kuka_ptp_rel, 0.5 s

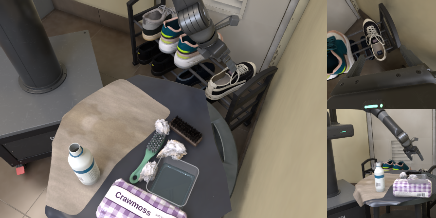R joints -97 93 -50 85 -45 -52 -119, 328 638 511, 1 56 -83, 98 15 12, 102. Camera 892 230 1151, -55 19 -81, 32 95 1

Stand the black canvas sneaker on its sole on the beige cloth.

PTP_REL {A1 1.21, A2 2.24, A3 -0.14, A4 -6.31, A5 -3.08, A6 0.12, A7 -0.02}
